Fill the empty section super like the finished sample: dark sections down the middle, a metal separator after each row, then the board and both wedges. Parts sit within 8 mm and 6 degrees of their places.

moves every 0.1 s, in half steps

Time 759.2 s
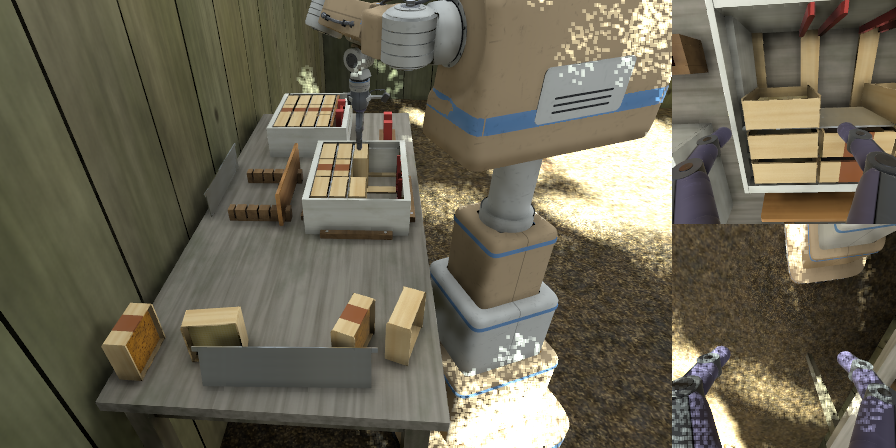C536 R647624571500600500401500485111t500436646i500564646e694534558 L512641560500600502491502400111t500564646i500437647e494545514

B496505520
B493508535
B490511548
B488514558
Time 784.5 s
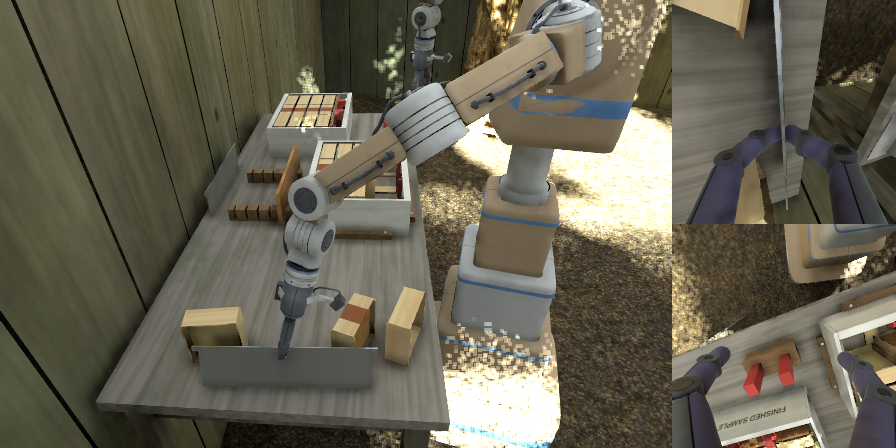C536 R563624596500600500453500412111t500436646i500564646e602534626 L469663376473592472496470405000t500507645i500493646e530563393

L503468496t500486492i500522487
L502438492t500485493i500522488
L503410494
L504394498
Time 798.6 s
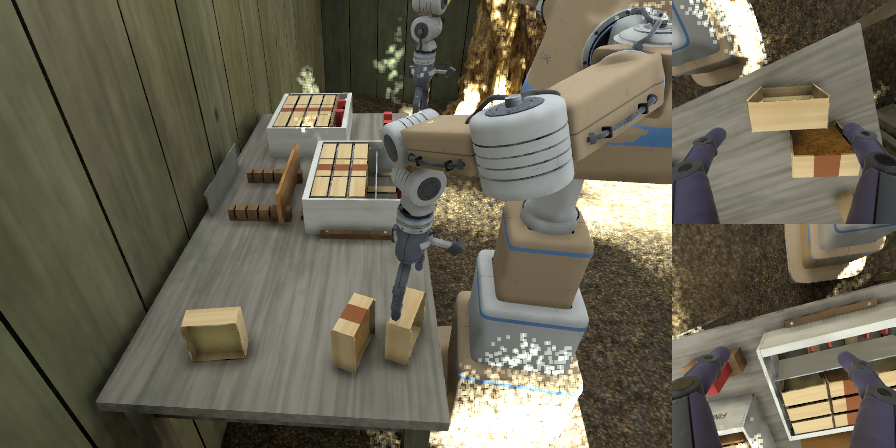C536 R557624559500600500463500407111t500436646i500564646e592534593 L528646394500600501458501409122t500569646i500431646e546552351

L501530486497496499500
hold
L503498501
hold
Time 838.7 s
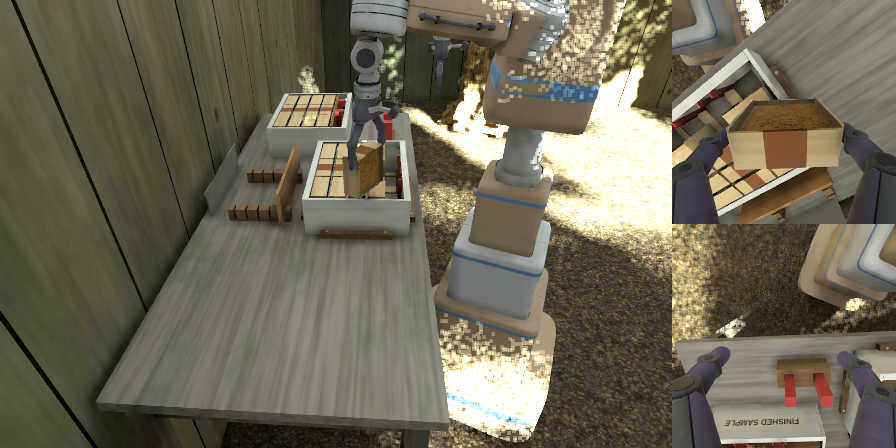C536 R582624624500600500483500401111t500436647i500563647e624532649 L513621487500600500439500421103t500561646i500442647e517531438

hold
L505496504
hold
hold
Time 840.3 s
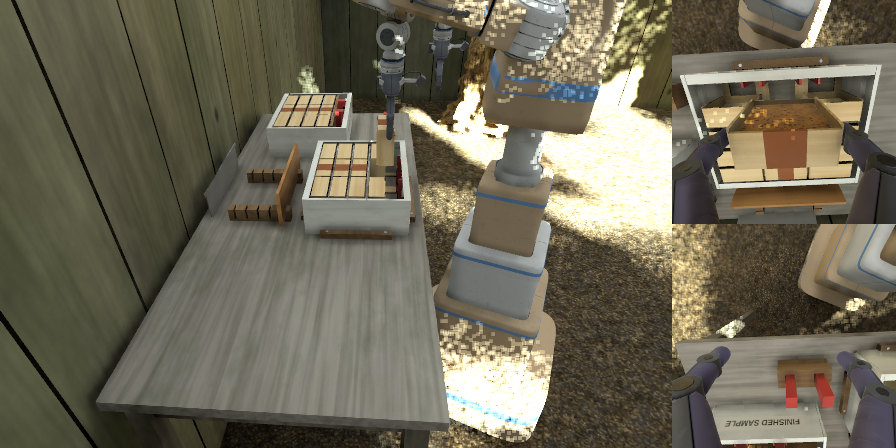C536 R583624625500600500483500401111t500436647i500563647e625533649 L531621531499600499491499400103t500561646i500442647e520529484

hold
hold
hold
L501498497
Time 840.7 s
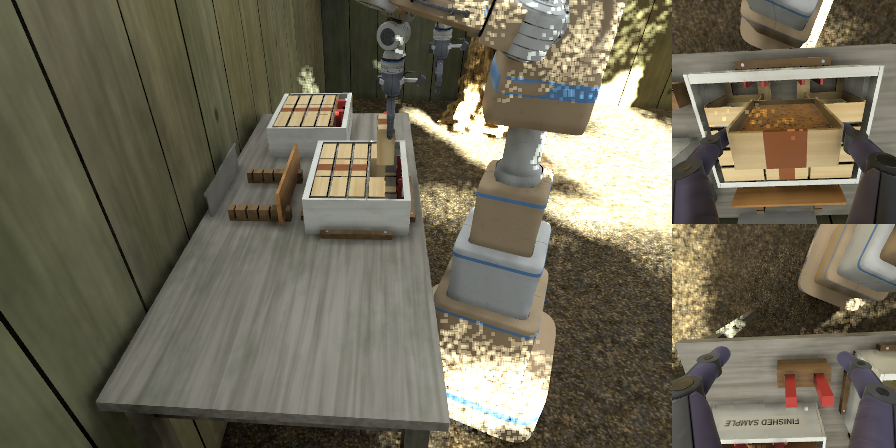C536 R583624625500600500483500401111t500436647i500563647e625533649 L531621531499600500492500400103t500561646i500442647e520528484

hold
hold
L500498496
hold
hold
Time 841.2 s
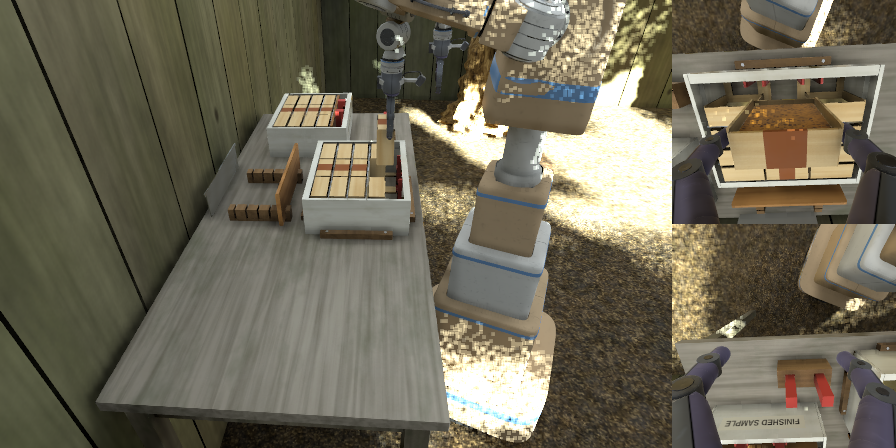C536 R583624625500600500483500401111t500436647i500563647e625533649 L531621531499600500491500400103t500561646i500442647e520528484

hold
L504510498500498500500
L505522497
L505524497
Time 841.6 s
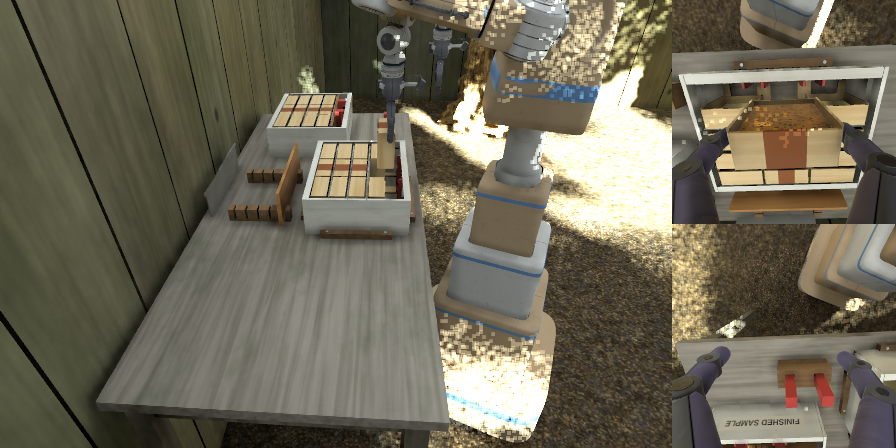C536 R583624625500600500483500401111t500436647i500563647e625533649 L532624532499600500492500400103t500561646i500442647e520530485

L505520497500500500500
L505524497
L504530498
L501540497
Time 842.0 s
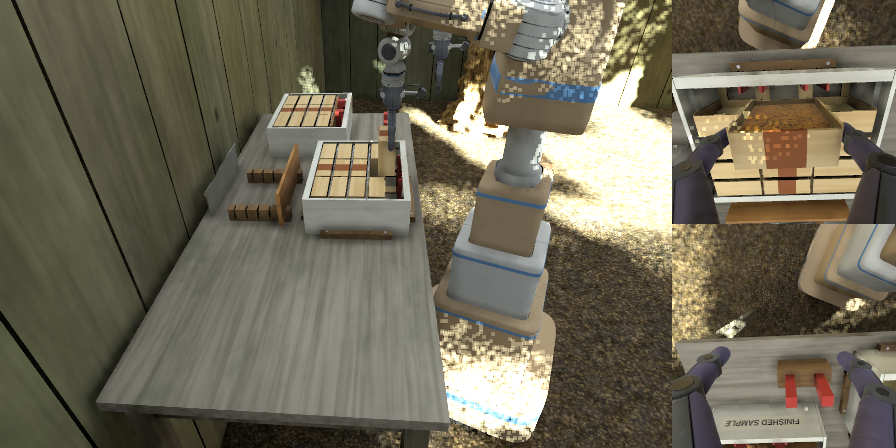C536 R583624625500600500483500401111t500436647i500563647e625533649 L532631532499600500492500400103t500561646i500442647e520534486

L501552497
L503562496
L503568496
L500570496e504546516
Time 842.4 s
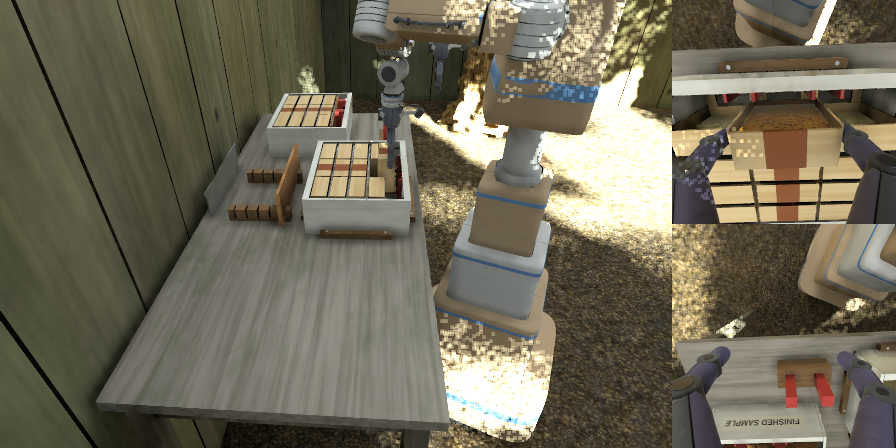C536 R583624625500600500483500401111t500436647i500563647e625533649 L532645532499600499492499400103t500561646i500442647e520544489

L501568497
L501556497
L503540496
L501520497
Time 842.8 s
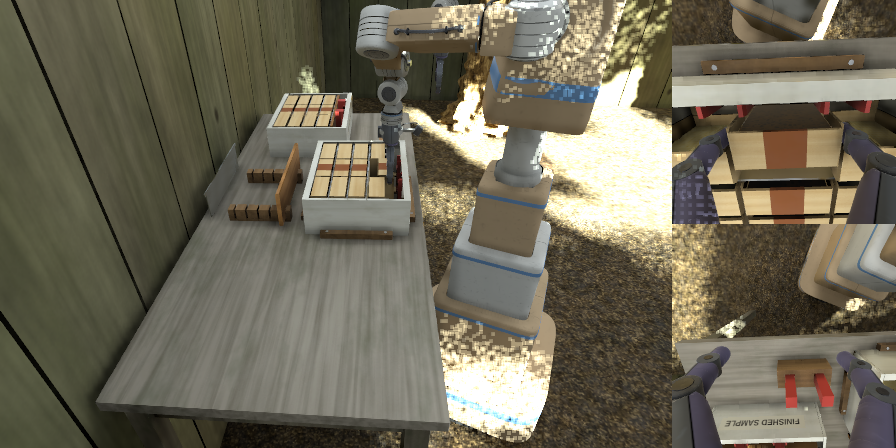C536 R583624625500600500483500401111t500436647i500563647e625533649 L532657532499600499492499400103t500561646i500442647e521553491

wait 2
Lt500489501i500518501
Lt500496501i500506501
Lt500501500i500499500
Lt500503500i500497500
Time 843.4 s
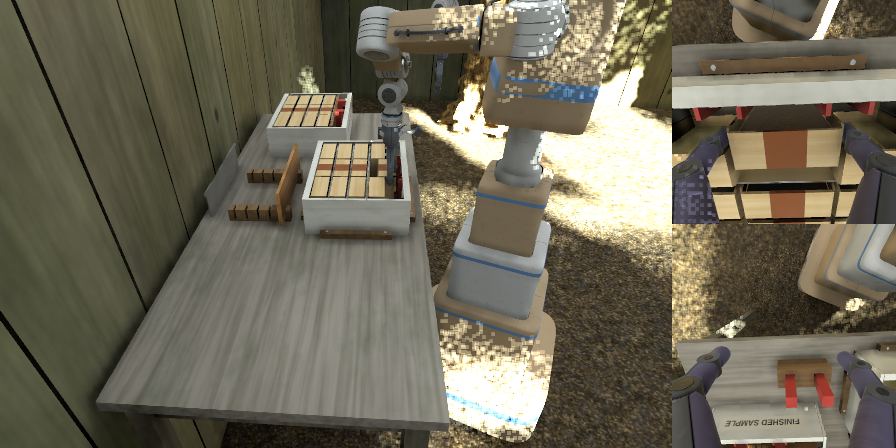C536 R583624625500600500483500401111t500436647i500563647e625533649 L532657532499600500492500400106t500563646i500441646e521553491

Lt500505500i500495500
Lt500505500i500494500
Lt500501500
Li500498500
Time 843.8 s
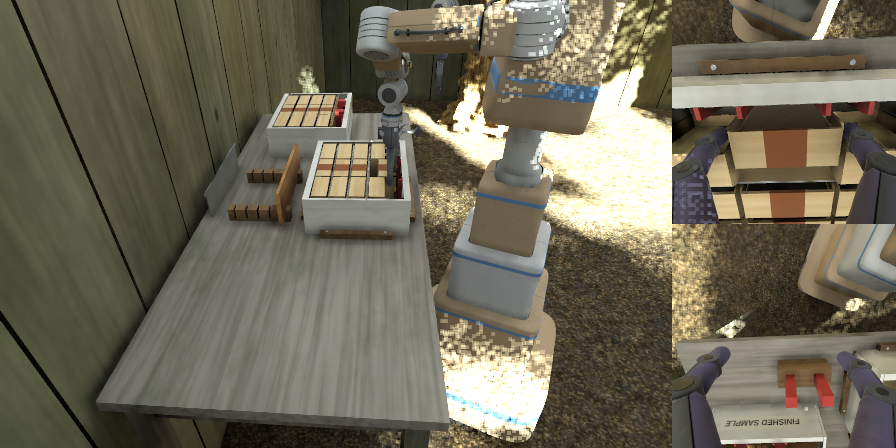C536 R583624625500600500483500401111t500436647i500563647e625533649 L532657532499600500492500400116t500567646i500435647e521553491

L501494497
L501480497
L503462496
L503446496
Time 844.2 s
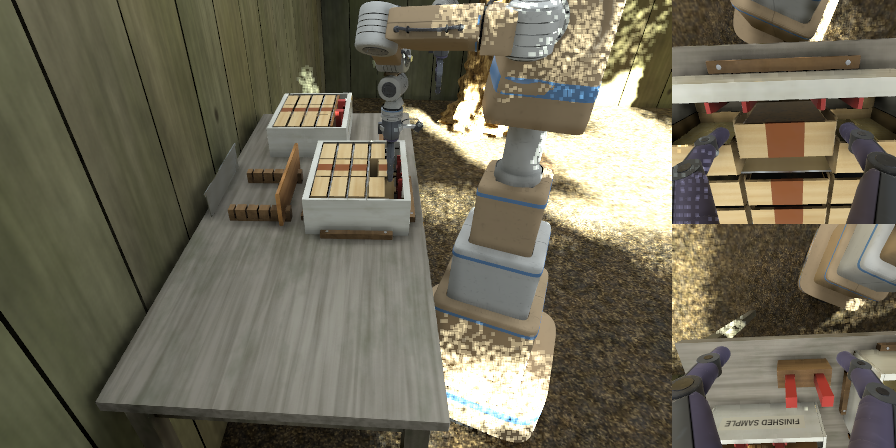C536 R583624625500600500483500401111t500436647i500563647e625533649 L532651532499600500492500400115t500566646i500435647e521551490

L501438497
L501446497
L503460496
L503478496
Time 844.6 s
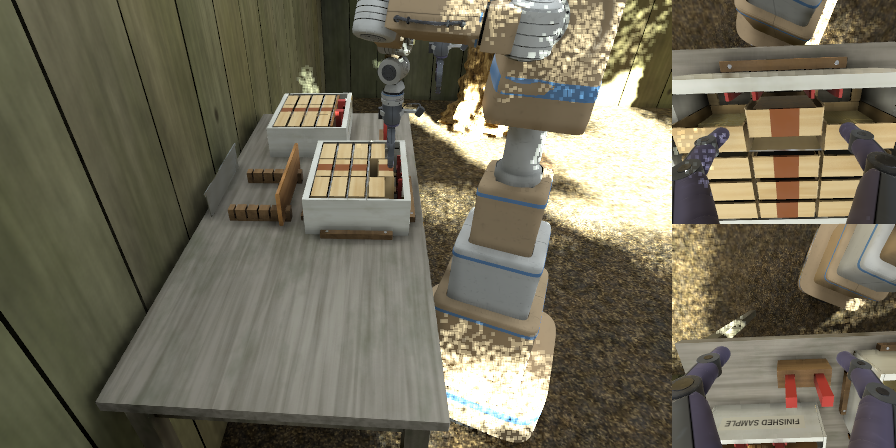C536 R583624625500600500483500401111t500436647i500563647e625533649 L532642532499600500492500400115t500566646i500435647e520544488

hold
hold
B500500499
B501501494
B503503484
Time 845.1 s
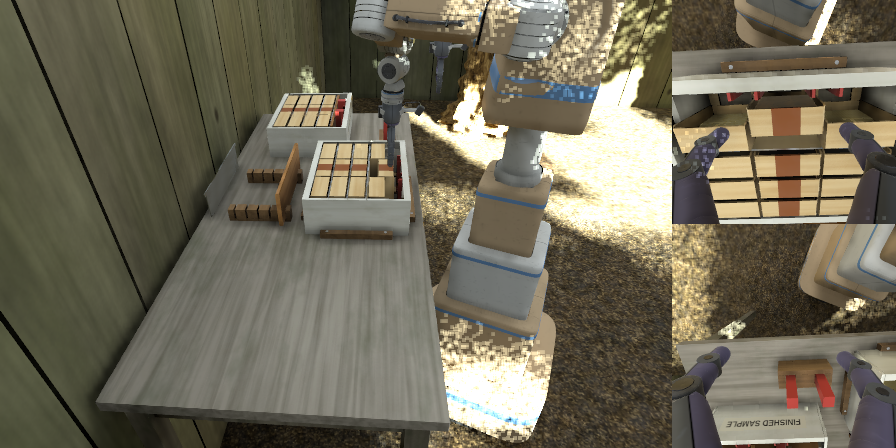C536 R584624625500600500482500402111t500436647i500563647e626533649 L532641532499600500491500400115t500566646i500435647e519543489

B505505473
B508507462
B510508452
B511510443
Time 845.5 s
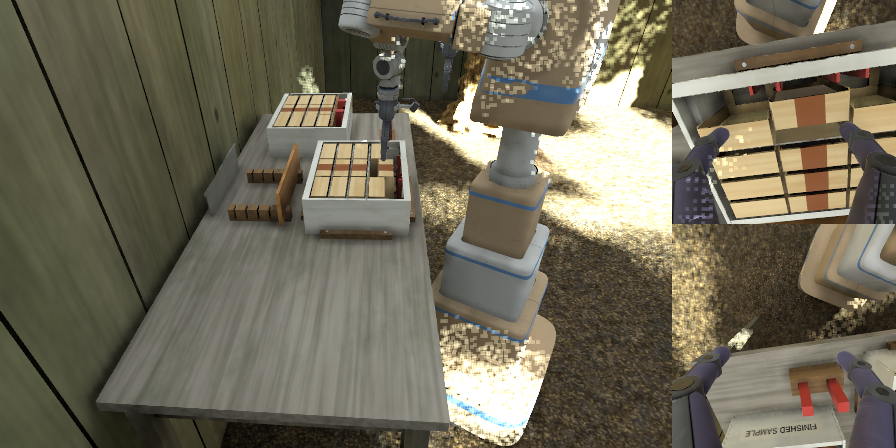C536 R593624628500600500470500405111t500436647i500563647e636533647 L530641543499600500479500402115t500566646i500435647e513543499

B512511435
B514512430
B515513424
B516514422
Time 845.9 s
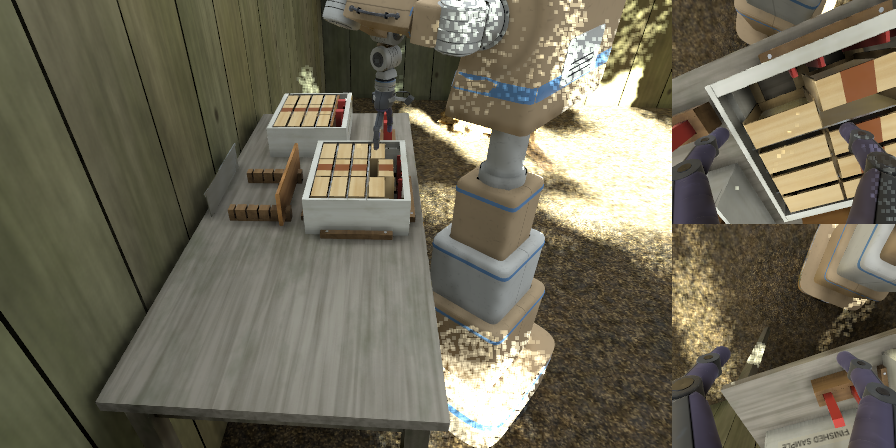C536 R607624630500600500453500412111t500436647i500563647e655533640 L530641558499600500461500408115t500566646i500435647e504543521

B516514420
B516513422
B515513422
B514512428
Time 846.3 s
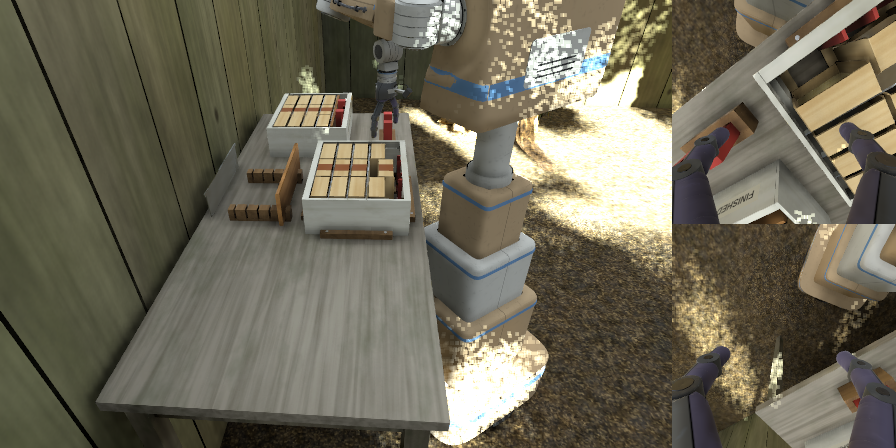C536 R628624629500600500431500427111t500436647i500563647e674533627 L534641579499600500438500421115t500566646i500435647e499543547

L501496497500500500500 B513511435
B512510442
B510509448
L498498496 B508507459
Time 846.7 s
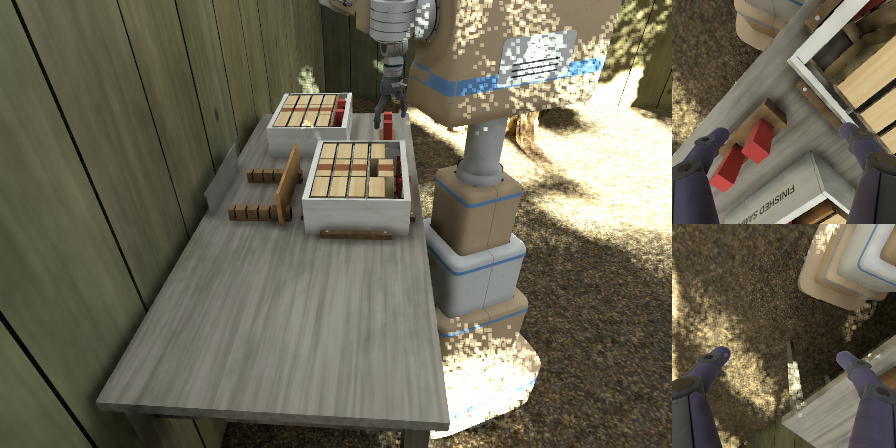C536 R640624625500600500420500440111t500436647i500563647e686533615 L539641592499600500426499433115t500566646i500435647e500543568

B506505470
B503504481
B501502491
hold
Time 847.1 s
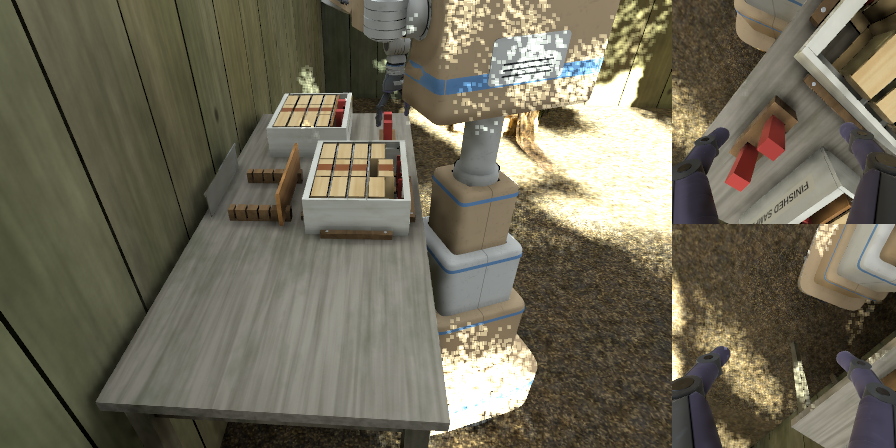C536 R644624623500600500417500444111t500436647i500563647e690533610 L541641595499600500423499437115t500566646i500435647e501543574

hold
hold
L472498490499504503500t500494500i500506500
L441498480499510503500t500487500i500512500
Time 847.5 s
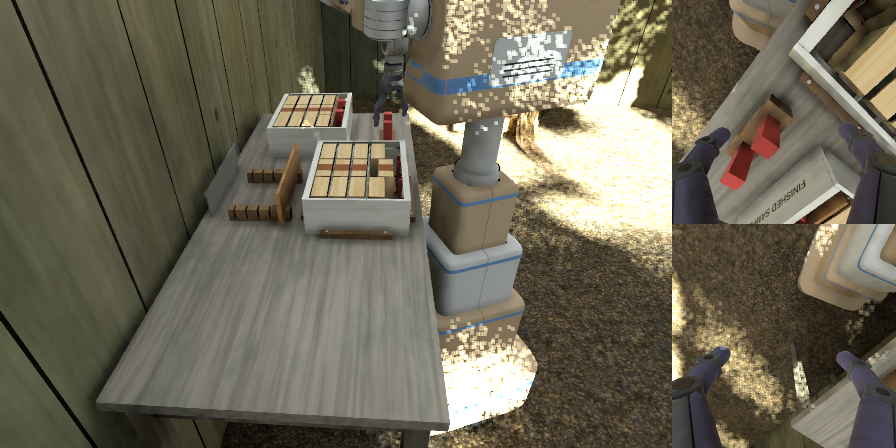C536 R644624624500600500417500444111t500436647i500563647e690533610 L538641594498600500421498438109t500563646i500437647e500543574

L415498474498512505500i500512500
L399498469498514508500t500492500i500512500
L396498468498516508500t500496500i500512500e434484463
L395498466497518506500t500497500i500512500e436484458
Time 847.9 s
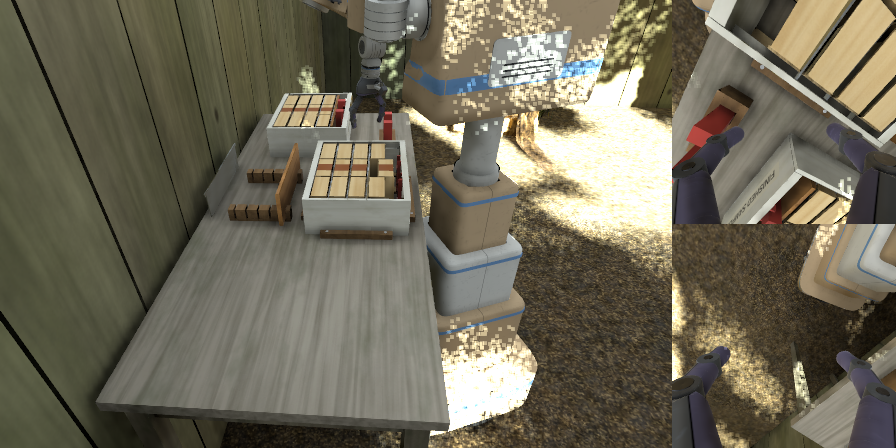C536 R643624624500600500417500444111t500436647i500563647e690533610 L516641588493600499415494448083t500552646i500452647e486540567

L393498467498518508500t500495500i500512500
L393498467498516508500t500493500i500512500e435504447
L394496469498516508500t500491500i500512500e441506446
L394498469496516509500t500491500i500512500
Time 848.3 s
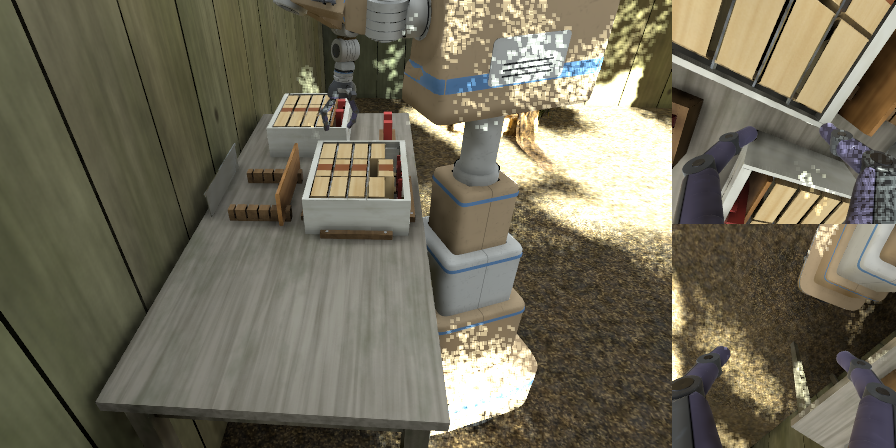C536 R643624624500600500417500444111t500436647i500563647e690533610 L493641581488599498410488459061t500544646i500466647e472540555

L396498468496516509500t500492500i500512500e454506445
L393498467499516510500t500489500i500512500e450512434
L395498466499516510500t500488500i500511500
L395498466498518508500t500488500i500505500
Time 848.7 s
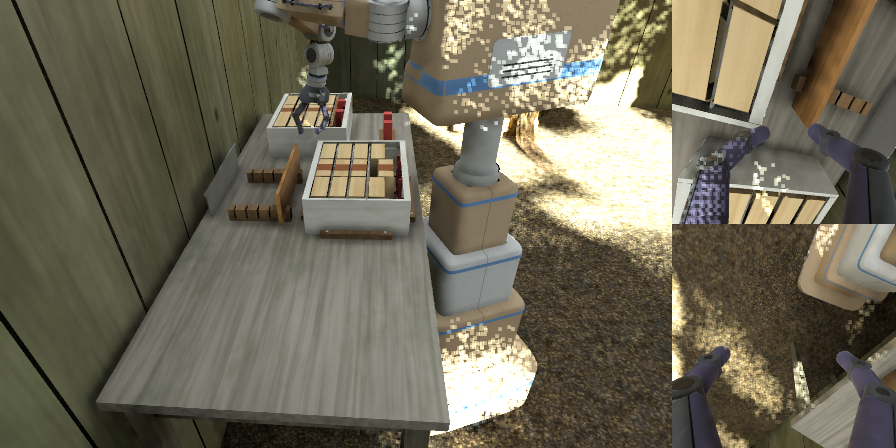C536 R643624623500600500417500444111t500436647i500563647e690533610 L470641575482598498406482470035t500531646i500479647e461541541

L396496468498518508500t500488500i500505500e468512438
L397496470498516508500t500497500i500502500
L399498469499516510500t500497499i500509498
L396498468499518510500t500495500i500501500e482516446
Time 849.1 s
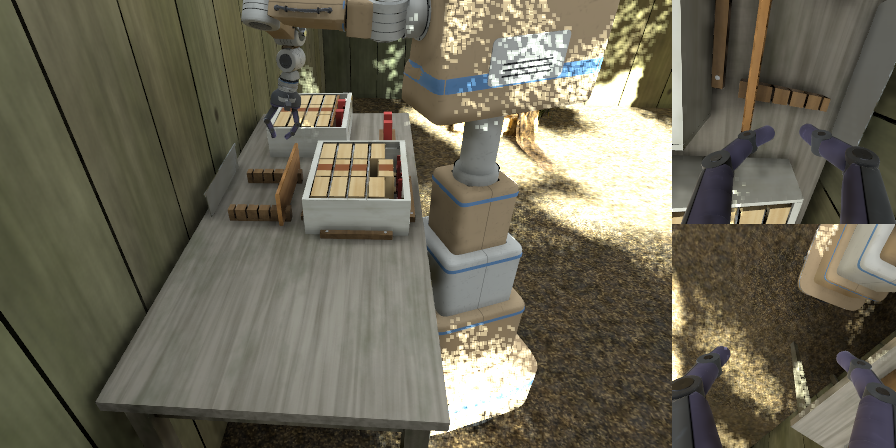C536 R643624623500600500417500444111t500436647i500563647e690533610 L450641569477597499404477481025t500524646i500483646e455543527

L399496469498518508500t500495499i500505498
L395498466496518509500t500491497i500510496
L394496469499518510500t500499500i500501500
L397496470499516510500t500500501i500495502
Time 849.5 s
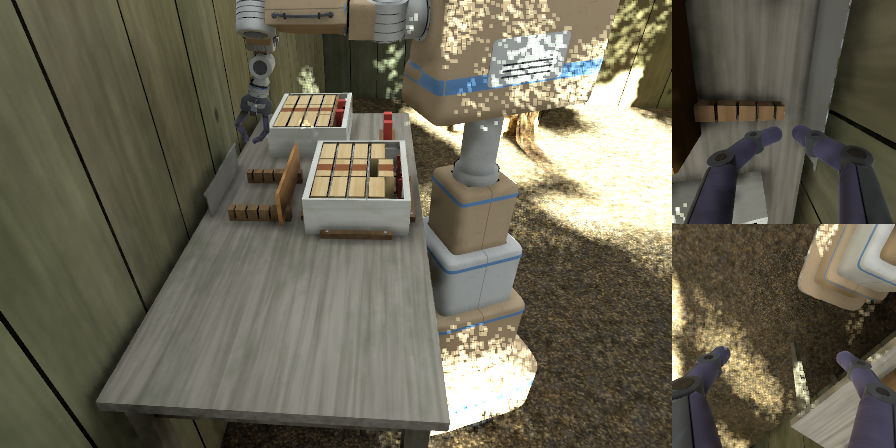C536 R643624623500600500417500444111t500436647i500563647e690533610 L424642561471596501404471495011t500517645i500490644e452545517

Re496500502 L399498469499516510500e497520479
L404506470499516510500t500500501
L430526477498512508500
L462542489498508505500
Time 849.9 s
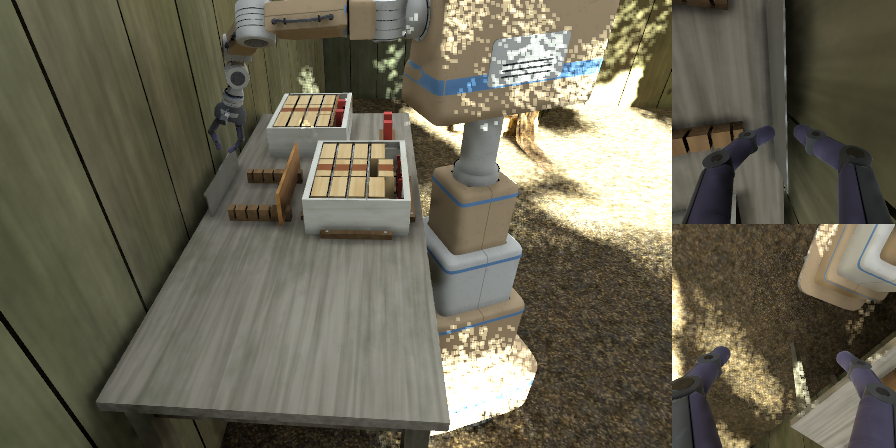C536 R643624623500600500417500444111t500436647i500563647e690533610 L407645556467594501406467504019t500518646i500483647e452549514

L487530498
L500508500501502502500
hold
hold
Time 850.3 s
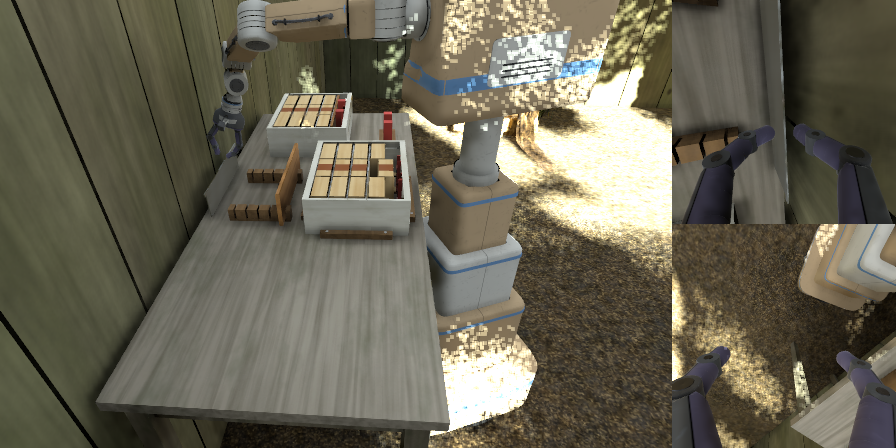C536 R643624623500600500417500444111t500436647i500563647e690533610 L405649556466594502406466506019t500518646i500483647e452551516

hold
hold
L505496502
L508496502
hold
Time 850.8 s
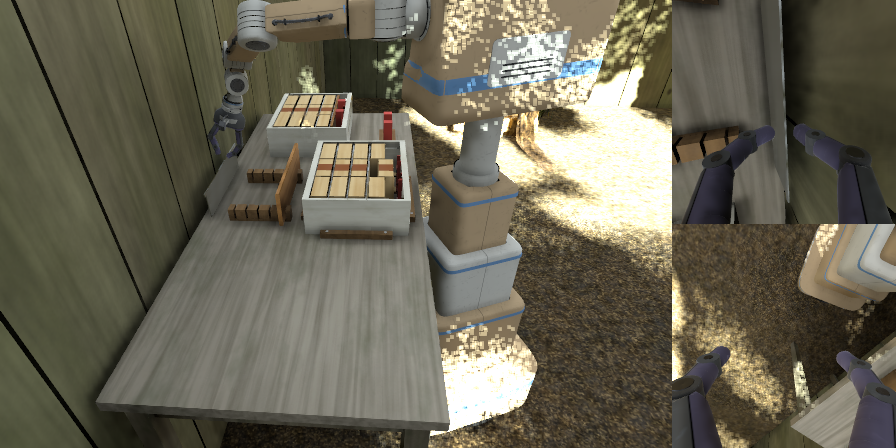C536 R643624623500600500417500444111t500436647i500563647e690533610 L405649556466594502406466506019t500518646i500483647e453551516

hold
hold
L492512498
L482528496
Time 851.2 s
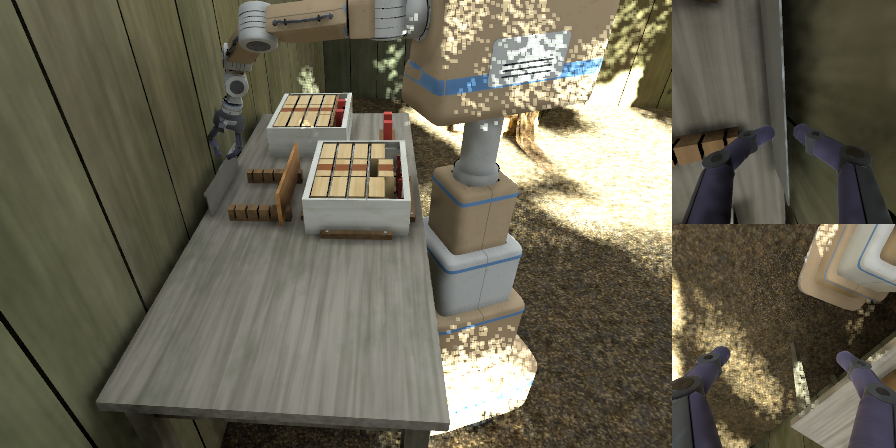C536 R643624623500600500417500444111t500436647i500563647e690533610 L404651556466594502406466506019t500518646i500483647e453552517

L480542497
L486546499
L495542498
L501532497
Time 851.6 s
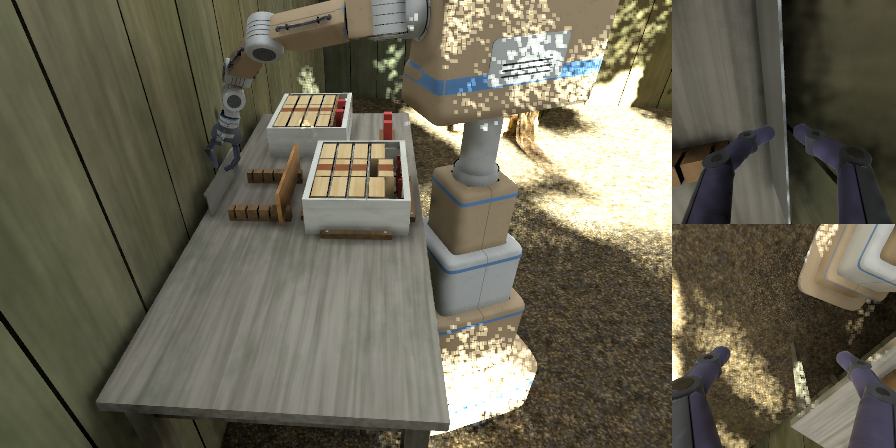C536 R643624623500600500417500444111t500436647i500563647e690533610 L401661556466594502406466506019t500518646i500483647e455559523

L504516498
L504502498503498501500
L504496498
Lt500495500i500505500
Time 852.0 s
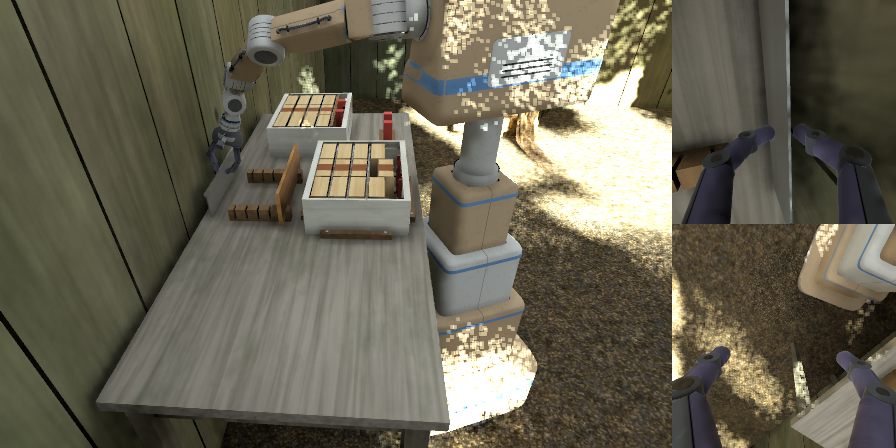C536 R643624623500600500417500444111t500436647i500563647e690533610 L401663556466594503406466505019t500518646i500483647e455561524

hold
Lt500495500i500505500
Lt500495500i500505500
Lt500495500i500505500
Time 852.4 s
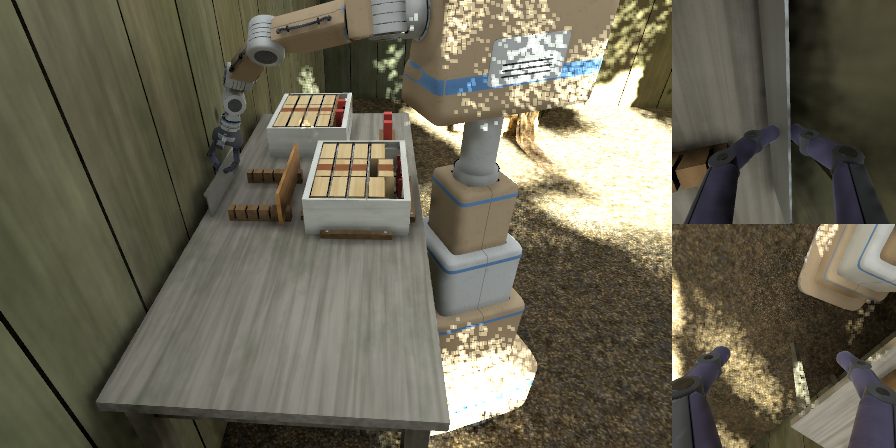C536 R643624623500600500417500444111t500436647i500563647e690533610 L401663556466594503406466505008t500512646i500488647e455561524

Lt500495500i500505500
Lt500495500i500505500
Lt500497499i500505498
Lt500492495i500513493
Lt500486492i500522488
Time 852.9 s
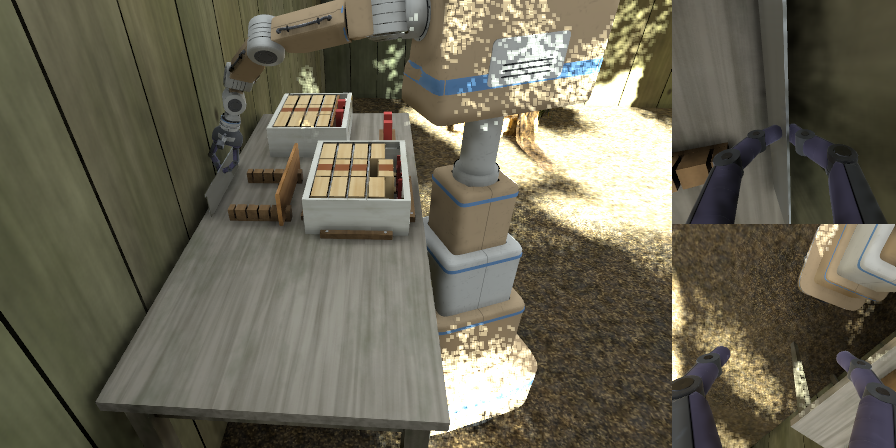C536 R643624623500600500417500444111t500436647i500563647e690533610 L401663556466594503406466505001t500508647i500491647e455561523

L504492498t500485491i500523487
L506474499t500486493
L508450498
L510426497
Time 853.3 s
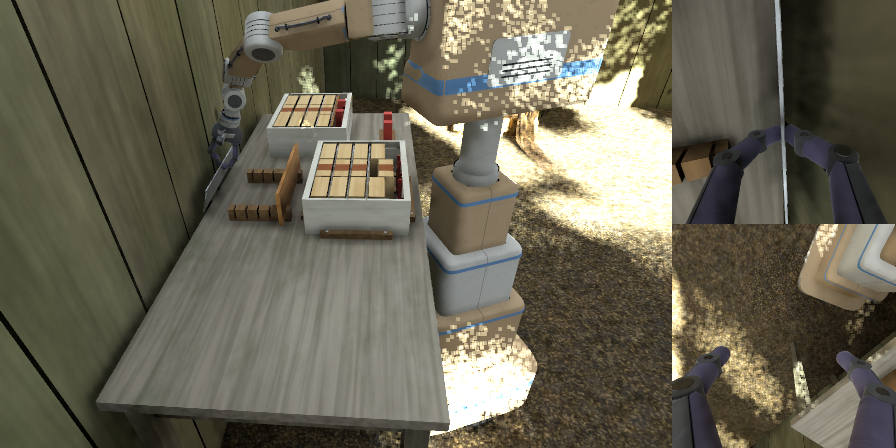C536 R643624623500600500417500444111t500436647i500563647e690533610 L401658556466594503406466505000t500506645i500493646e454558521

L512410498
L514402497
L514402497
L512406498
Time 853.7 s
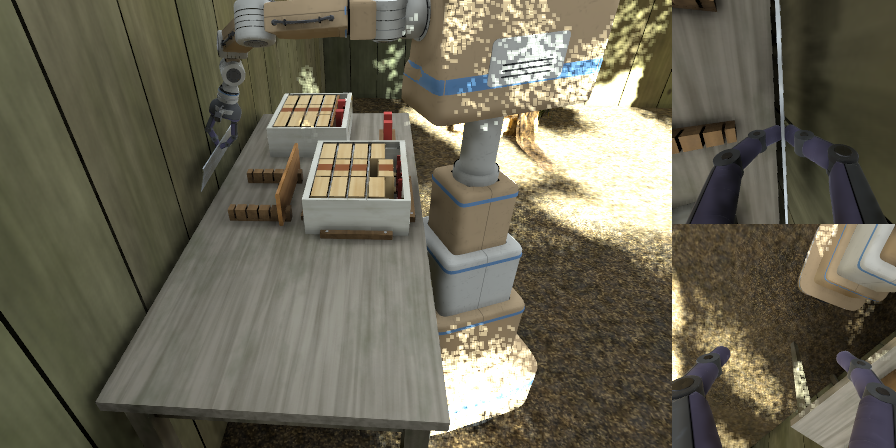C536 R643624623500600500417500444111t500436647i500563647e690533610 L403641556466594503406466505000t500506645i500492646e452548511

L512410498
L511426499498500501500
L508446498
L505472497
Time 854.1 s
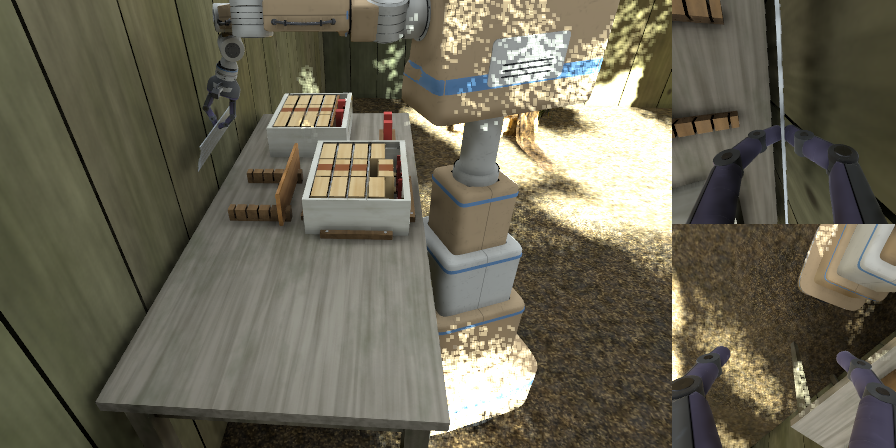C536 R643624623500600500417500444111t500436647i500563647e690533610 L405624555465594503406465506000t500506645i500492646e452544507

L504488498
hold
hold
hold
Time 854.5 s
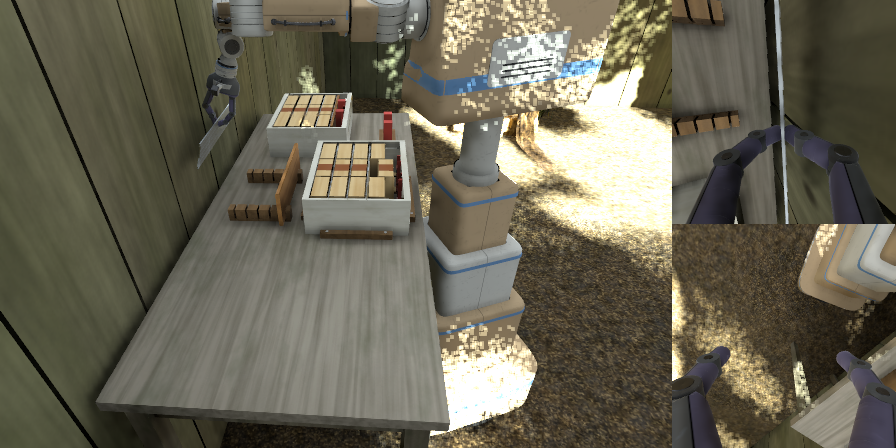C536 R643624623500600500417500444111t500436647i500563647e690533610 L405623555466594502406466506000t500506645i500492646e452544507

B494495506
B484487518
B474478531
B466470541
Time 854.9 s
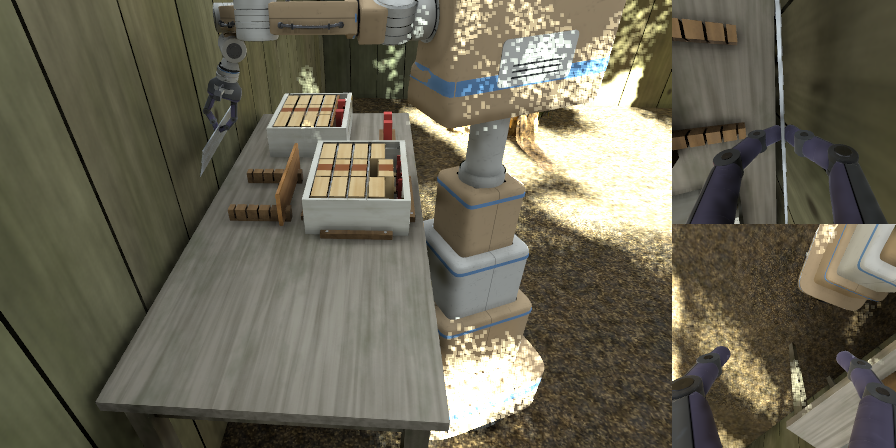C536 R644624622500600500420500440111t500436647i500563647e693533610 L410624542466594500406466501000t500506645i500493646e459544495

B460465547
B457463551
B458463551
B463466545
